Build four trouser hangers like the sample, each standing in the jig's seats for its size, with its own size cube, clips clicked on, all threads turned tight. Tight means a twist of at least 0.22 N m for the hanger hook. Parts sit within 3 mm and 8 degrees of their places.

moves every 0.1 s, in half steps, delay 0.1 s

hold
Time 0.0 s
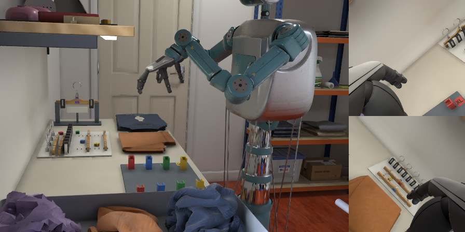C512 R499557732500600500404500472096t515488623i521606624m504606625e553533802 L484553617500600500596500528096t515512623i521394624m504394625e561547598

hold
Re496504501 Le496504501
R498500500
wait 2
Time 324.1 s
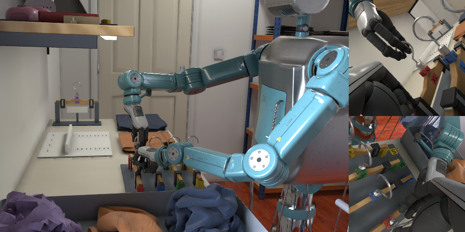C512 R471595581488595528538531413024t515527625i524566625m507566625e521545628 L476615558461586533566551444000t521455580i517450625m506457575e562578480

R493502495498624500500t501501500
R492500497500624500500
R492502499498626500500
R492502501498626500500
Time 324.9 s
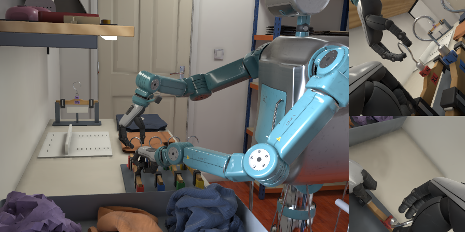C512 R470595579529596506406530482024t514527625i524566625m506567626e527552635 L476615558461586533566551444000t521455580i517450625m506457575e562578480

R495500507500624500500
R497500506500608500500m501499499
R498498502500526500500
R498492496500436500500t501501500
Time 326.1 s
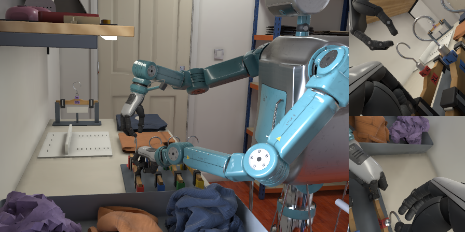C512 R471585579519595523437530428017t515532623i523564625m506564624e525545637 L476615558461586533566551444000t521455580i517450625m506457575e562578480

R504502503500374500500
R503502506500376500500
R501502508500376500500
R501502508500376500500
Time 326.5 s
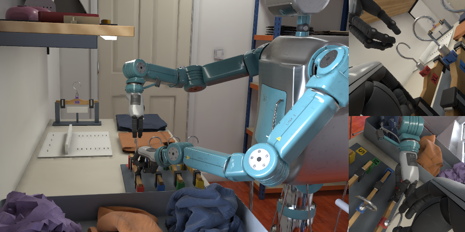C512 R471585580494595530517530406024t515527624i523566625m506566625e521542631 L476615558461586533566551444000t521455580i517450625m506457575e562578480

R499504508502374500500
R497510506502374500500
R495528507500376500500
R495546507500384500500
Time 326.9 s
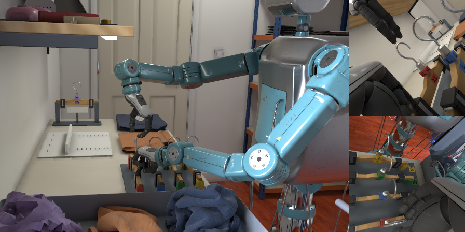C512 R471586581473595514584530455024t515527624i523566625m506566625e518538622 L476615558461586533566551444000t521455580i517450625m506457575e562578480

R497536504500426500500e494498483
R498516500500470500500
R498502500500494500500
hold
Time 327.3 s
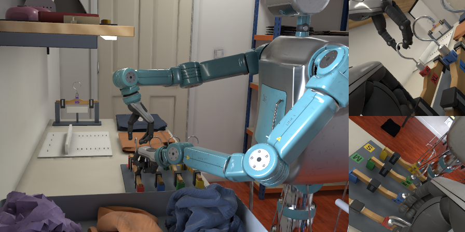C512 R470592581470595498595530505024t515527624i523566625m506566625e517538618 L476615558461586533566551444000t521455580i517450625m506457575e562578480

hold
R498512498500550500500
R499522496500600500500
R499520494500624498500
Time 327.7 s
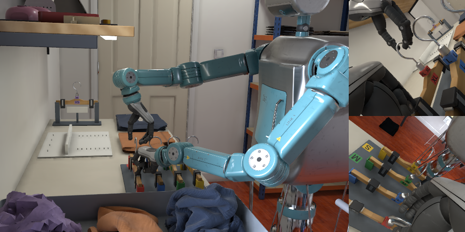C512 R470592581470595499595530503024t515527624i523566625m506566625e517538618 L476615558461586533566551444000t521455580i517450625m506457575e562578480

R499508494500624498500
R497502494500624500500e516520548
R495502495500624500500
R495502495500624500500t501501500
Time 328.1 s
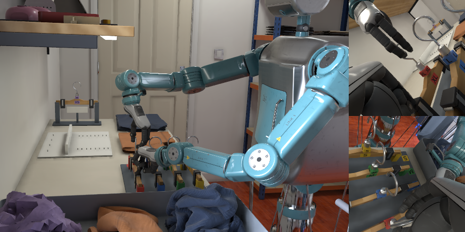C512 R471595581482595525556530423024t515527624i523566625m506567625e520544625 L476615558461586533566551444000t521455580i517450625m506457575e562578480

R493502495498624500500
R492502497498626500500
R492502499498626500500 Li500496500
R492502499500624500500m500499500
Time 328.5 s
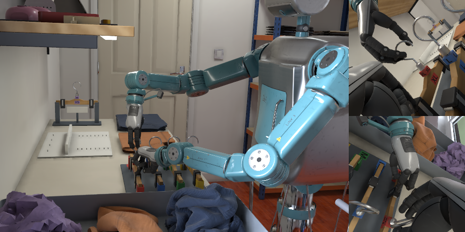C512 R471595580507595529475530408024t515527624i523566625m506567625e525548634 L476615558461586533566551444000t521455580i517450625m506457575e562578480

R492502501500624500500 Li500496500
R490502503498624500500 Li499496500
R492502503498626500500
R493502505500626500500m500499500e497512474
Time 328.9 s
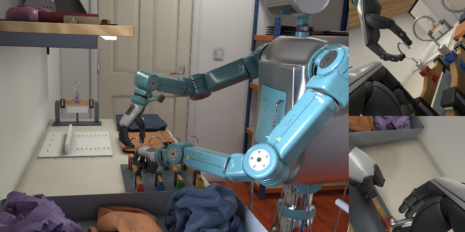C512 R471595579525596515417529452024t515527624i523566625m506567625e527552636 L476615558461586533566551444000t521455580i517450625m506457575e562578480

R493502505500624500500e493510465
R495502507500624500500e492512455 Li499496500
R497502506500608500500
R498498502500526500500
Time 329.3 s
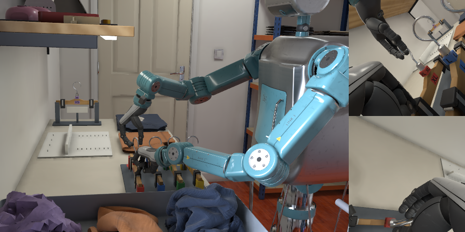C512 R469595580526596486415529544024t515527624i523566625m507566626e526554629 L476615558461586533566551444000t521455580i517450625m506457575e562578480

R499490496500436500500
R499474494500386500500
R501460494500376500500
R503458494500376500500
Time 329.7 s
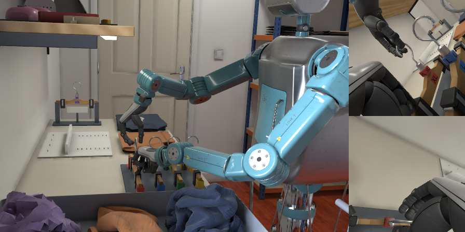C512 R470593579528596493407529524023t515527624i523566625m506566625e526553631 L476615558461586533566551444000t521455580i517450625m506457575e562578480

R503464496500376498500
R504480499500376498500
R504492499498376500500
R504500501498376500500
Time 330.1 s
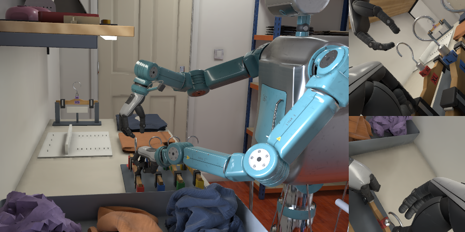C512 R471585579524595518423530443023t515527624i523566625m506566625e525547636 L476615558461586533566551444000t521455580i517450625m506457575e562578480

R504502503500376500500
R504502503502374500500
R504502503500374500500
R501500506500376500500
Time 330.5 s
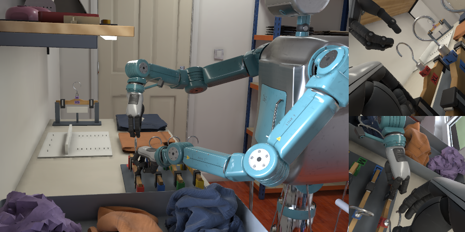C512 R471585580501595530496530405023t515527624i523566625m506566625e522544633 L476615558461586533566551444000t521455580i517450625m506457575e562578480

R499502508500376500500
R499504508502376500500m500501500e480470456
R497510508502376500500e485474460
R495530507500376500500e489486461
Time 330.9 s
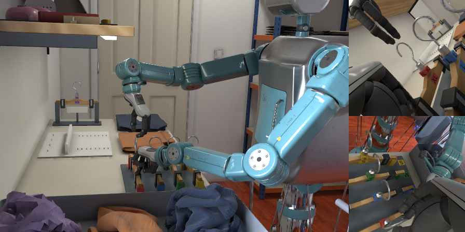C512 R471586581478595520572530437023t515527624i523566625m506566625e518539624 L476615558461586533566551444000t521455580i517450625m506457575e562578480

R495546505500382500500
R497536504500424500500
R498514502500470500500
hold
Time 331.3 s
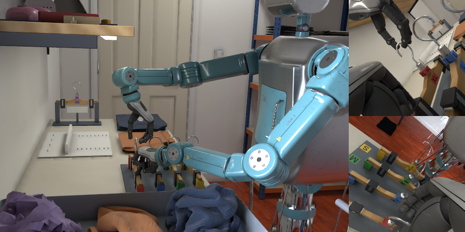C512 R470592582470595499595530504024t515527624i523566625m507567625e517538618 L476615558461586533566551444000t521455580i517450625m506457575e562578480

hold
R498514496500550500500
R499524494500600500500
R501520494500624500500
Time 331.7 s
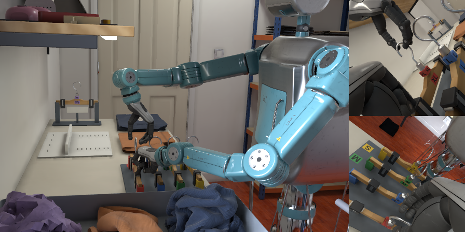C512 R470593581470595502595530495024t515527624i523566625m507567625e517538618 L476615558461586533566551444000t521455580i517450625m506457575e562578480

R499508494498624500500
R497502492498624500500e518520548
R497502494500624500500e518518550
R495502495500624500500m500499500
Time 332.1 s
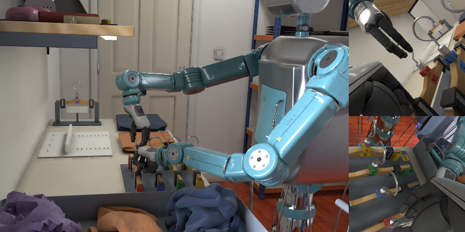C512 R471595581482595524556530423024t515527624i523566625m507567626e520544625 L476615558461586533566551444000t521455580i517450625m506457575e562578480

R493502495498624500500
R491500495498624500500
R492500497498624500500
R492502499498626500500
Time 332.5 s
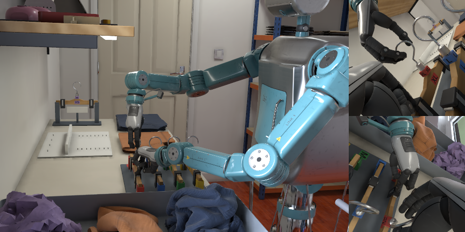C512 R471595580507595529475530408024t515527624i523566625m507567626e525548634 L476615558461586533566551444000t521455580i517450625m506457575e562578480

R492502501498626500500m499499499
R492502501500624500500
R492502503500624500500
R492502503498626500500
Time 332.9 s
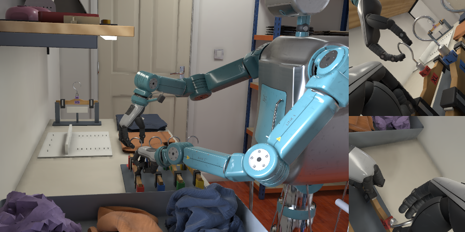C512 R470595579527596513413529461024t515527624i523566625m506567625e527552636 L476615558461586533566551444000t521455580i517450625m506457575e562578480

R493502505498626500500e493514465
R495500507500624500500m500499500e490510455
R497500506502608500500
R498498500502526500500m501499500
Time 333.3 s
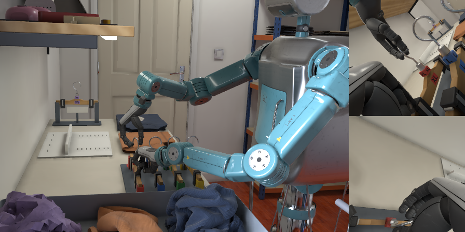C512 R470595579527596489411529534024t515527624i523566625m506566625e527555629 L476615558461586533566551444000t521455580i517450625m506457575e562578480

R499492496500436500500
R499474496500386500500 Li500496500
R501458494500376500500m500501500 Li500496500
R503456494500376498500 Li500496500
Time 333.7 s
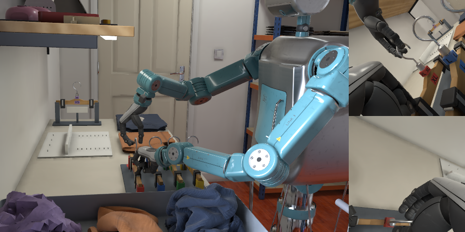C512 R470593579528596493407529524023t515527624i523566625m507566625e527554631 L476615558461586533566551444000t521455580i517450625m506457575e562578480

R505466495500376498500e493464527 Li499496500
R504482499500376498500
R504494501500376500500
R504500501498376500500
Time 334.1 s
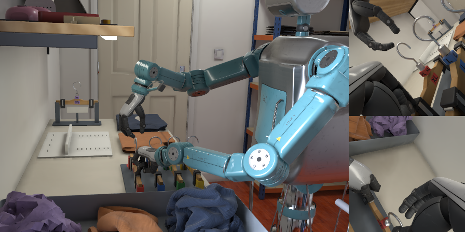C512 R471585579524595518423530444024t515527624i523566625m507567625e525547636 L476615558461586533566551444000t521455580i517450625m506457575e562578480

R504502501500376498500
R504500503500374500500
R504502503500374500500
R501502506500376500500
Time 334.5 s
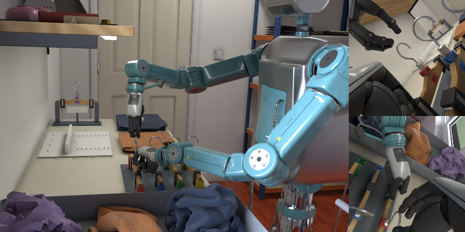C512 R471585580501595530496530405024t515527624i523566625m507567625e522544633 L476615558461586533566551444000t521455580i517450625m506457575e562578480

R499502508500376500500
R499504508500376500500
R499510508500376500500
R495528507502376500500
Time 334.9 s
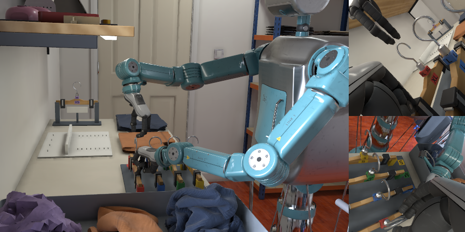C512 R471586581478596519572530437024t515527624i523566625m507567625e518539624 L476615558461586533566551444000t521455580i517450625m506457575e562578480

R495546505502390500500t500502500i500498500m500498500
R496548501500470500500t500507498i500497499m500497499
R500538498500556500500t500502500i500498500m500498500e508518513
R499520496500604500500t500508498i500497499m500497499
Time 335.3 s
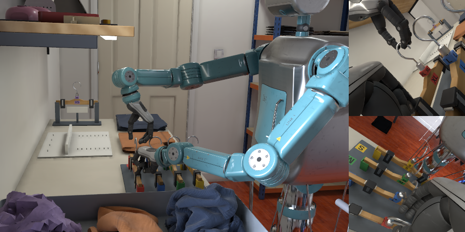C512 R470593581471596503595529492020t515529624i523565625m507565625e517539617 L476615558461586533566551444000t521455580i517450625m506457575e562578480

R499508494500614500500t500498501i500501501m500500501
R497502494500614500500
R497502494500614500500t500496501
R497500494498614500500
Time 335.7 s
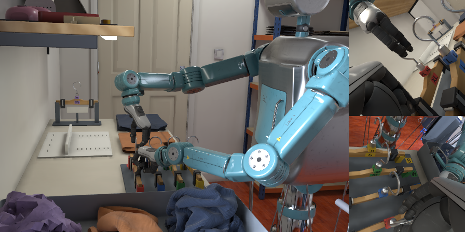C512 R471595581481595523562530428018t514531624i524564625m507564625e520544624 L476615558461586533566551444000t521455580i517450625m506457575e562578480

R495500495498614500500t501498500
R493502495500614500500e521516540
R492502497500614500500m499501500
R492502499500614500500t502500500
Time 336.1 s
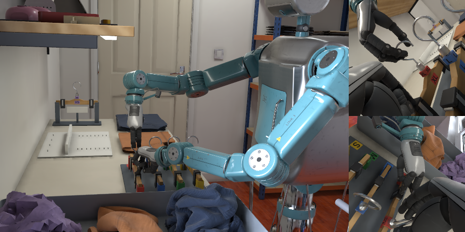C512 R471595580503595530490530405021t514528624i524565626m507564625e524548632 L476615558461586533566551444000t521455580i517450625m506457575e562578480

R492502499498614500500t502501500
R492502499498616500500t503501500m500501500
R492502501500616500500
R492502503500614500500t503502500
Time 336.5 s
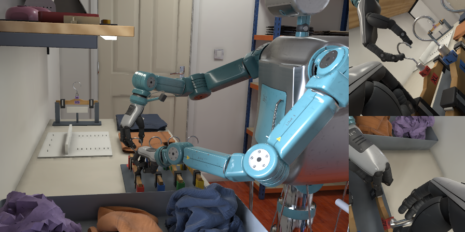C512 R471595579523596518424529443022t514528624i524565626m506565625e527551636 L476615558461586533566551444000t521455580i517450625m506457575e562578480

R492502503500614500500
R493502505500614500500
R495502505500612500500t503502500e493510463
R497502504500596500500t503503500m500499500
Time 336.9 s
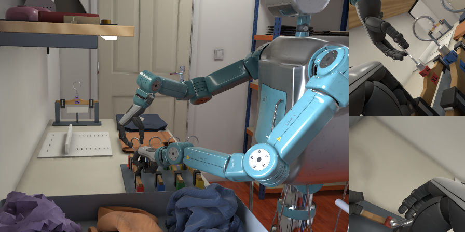C512 R470595579529596495406529516022t514528625i524565626m506565625e527555631 L476615558461586533566551444000t521455580i517450625m506457575e562578480

R497502504500576500500t504503500
R499502506500566500500t506504500
R499504506502560500500
R499504504502540500500t508505499m499498499
